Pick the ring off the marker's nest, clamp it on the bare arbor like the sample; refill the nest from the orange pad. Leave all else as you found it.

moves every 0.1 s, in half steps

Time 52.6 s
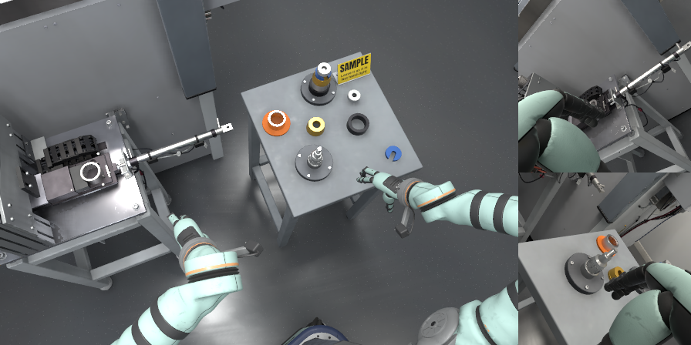C571 R571752323500600500437500577080t513490603i518589604m503590605e631658273 L472707287500600500563500423080t513510603i518411604m503410605e441688215

R500496496 L500496496
B503500497
B512499490
L498500500 B524497480
B536496470
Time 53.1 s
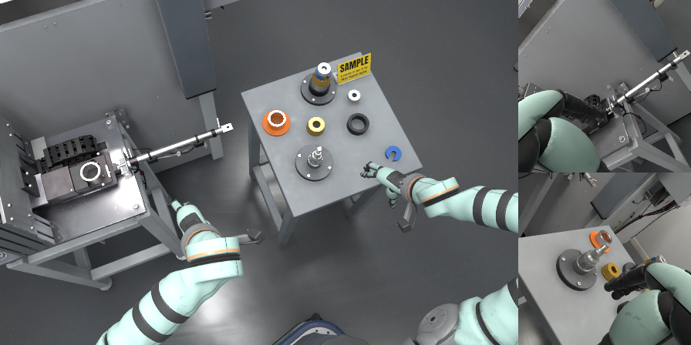C571 R573751328500600500440500580080t513490603i518589604m503590605e630658276 L472706296500600500560500420080t513510603i518411604m503410605e439688224

B545495462
R498500504 B551493457
B555492454
B557493452
B556493453
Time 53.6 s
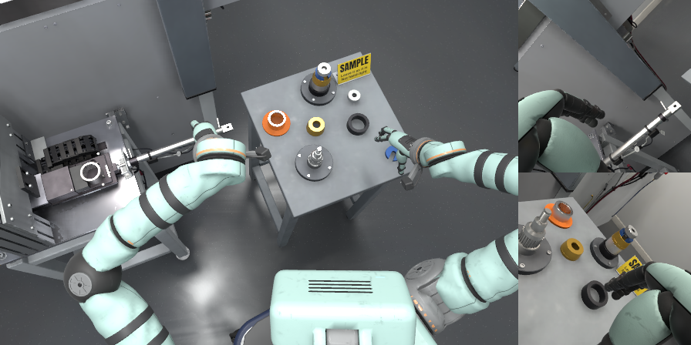C571 R582752348500600500453500588080t513490603i518589604m503590605e631658288 L477707332500600499547500412080t513510603i518411604m503410605e433688268

B552493456
B545494462
B536496469
B526497478
B514498489
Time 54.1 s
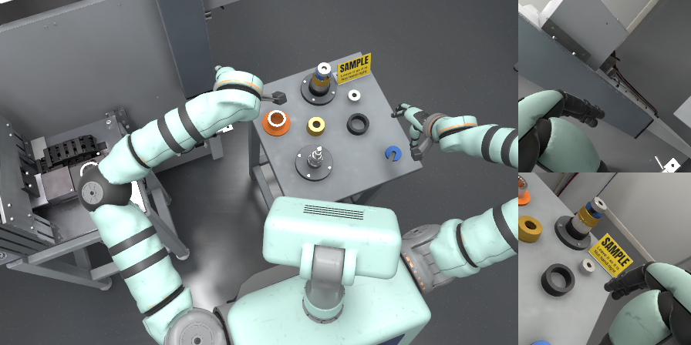C571 R592752364500600499465501594080t513490603i518589604m503590605e632658296 L487707362500600499535499406080t513510603i518411604m503410605e434687303

hold
hold
hold
hold
hold
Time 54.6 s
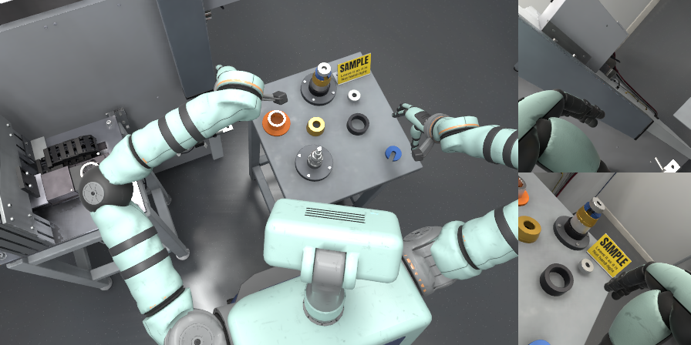C571 R593752364500600500466500594080t513490603i518589604m503590605e633658297 L487707363500600500534500406080t513510603i518411604m503410605e434688305

hold
hold
hold
R500490496e502498504 L500490494e500480492
R500474496502500500500e508486502 L500474494e501436474
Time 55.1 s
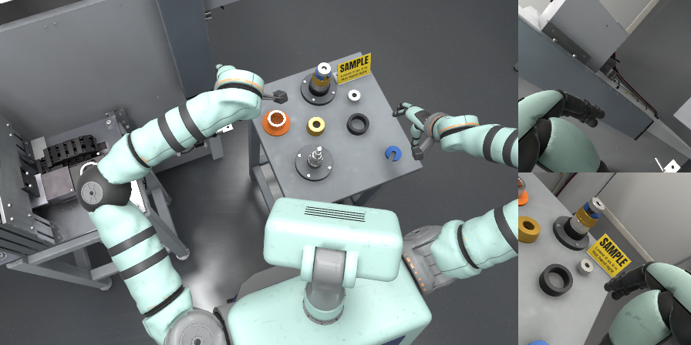C571 R593751364500600500466500594080t513490603i518589604m503590605e633658297 L487706363500600499534500406080t513510603i518411604m503410605e434686304

R500458496e516472502 L500454492502500500500e503406462
R500446494e516464502 L500444492e509404462
R500446494e512464502 L498446494e513418468
R498454498e514470506 L496456500e513434476
R498466502e524482511 L496468504e513446482
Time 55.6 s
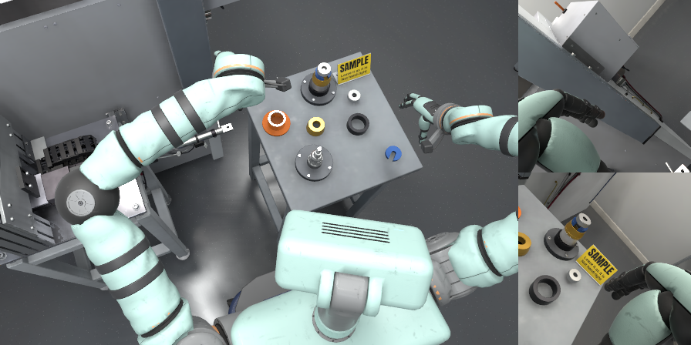C571 R593738363500600500466499594080t513490603i518589604m503590605e635648296 L487692362499600500534501406080t513510603i518411604m503410605e436661294

R498480502498500500500e532500515 L498484504e508458488
R500494500e522508513 L498496502498500500500e506480494
Le500500500
hold
hold
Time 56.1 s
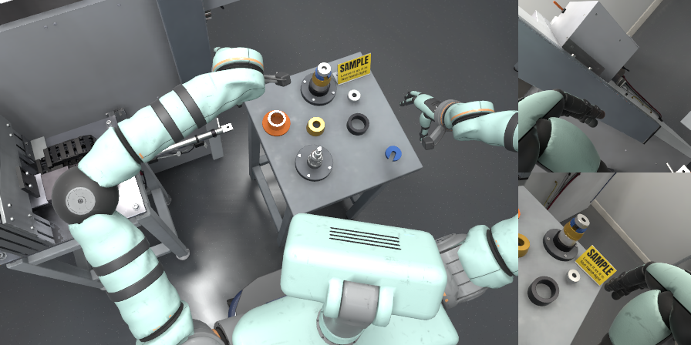C571 R593737364500600499466501594080t513490603i518589604m503590605e639648298 L487692363499600499534499406080t513510603i518411604m503410605e438656293

hold
R484524509496492508500t500503501i500497501m500496500 L468516487502500496500t500496501i500504501m500504500
R469554527492484516500t500508502i500495501m500497500 L439536478504500492500m500505500
R467566537489482520500t500502501i500498501m500498500 L425546478502500492500t500496501i500505501m500505500
R469568539489482522500t500507502i500495501m500497500e573720528 L423548478502500492500t500494500i500505500m500505500
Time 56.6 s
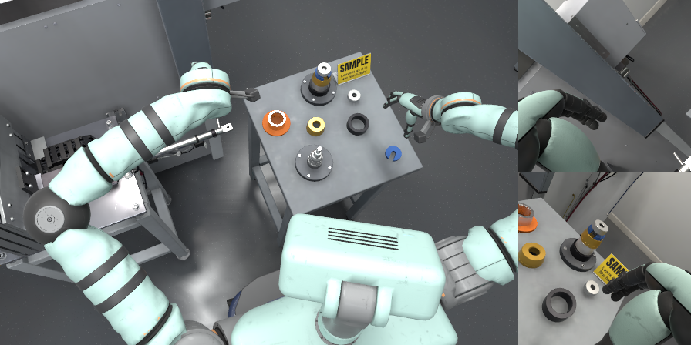C571 R587749371489599492456503590079t513494605i518586605m503587605e648668306 L474701359505600502534500406078t513506604i518416605m503415605e426661287

R467572537489482522500t500498500i500501500m500499500e535714525 L421548474504498490500t500496501i500502500m500501500e463528475
R457574535489478522500 L417550471502498490500t500487501i500507501m500504500e436542444
R455576537489478522500 L413552471504500490500t500499500i500501500m500501500
R455574539489480522500 L411554473504500490500t500490501i500507501m500504500
R461564533489482520500 L413552473502500490500t500505499i500498499m500501500
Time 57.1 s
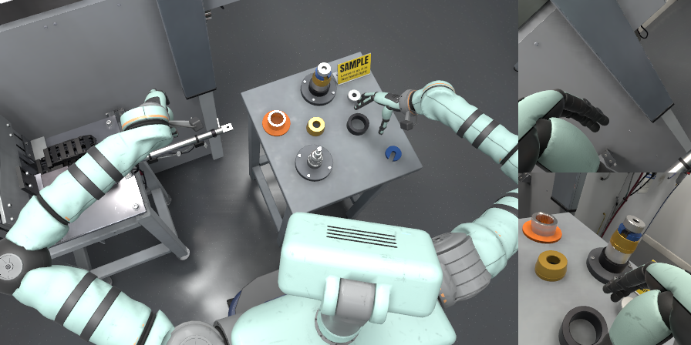C571 R575770381472593476438502579080t513493604i518586605m503586605e647714315 L451716353514599505535500406063t513497606i518423606m504419605e409673270

R471554527492486516500 L417552473502500492500
R484532515498492510500 L417552473504500492500t500506499
R494508504 L417552473504498490500
L417552471502498490500
R500496498500500500500 L415552473502500492500
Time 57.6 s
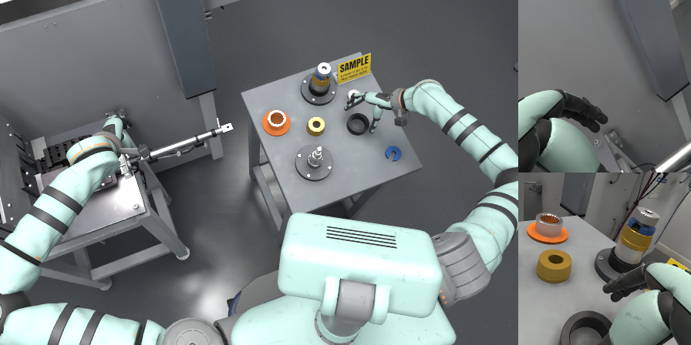C571 R572776384468590472434500575080t513493604i518586605m503586605e640725318 L428731346522597508535500406070t513502605i518419605m504420605e401681252

L415554475504500492500
L417554475504498490500
L419554473504498490500
L419552473504498492500
L427546476502500494500
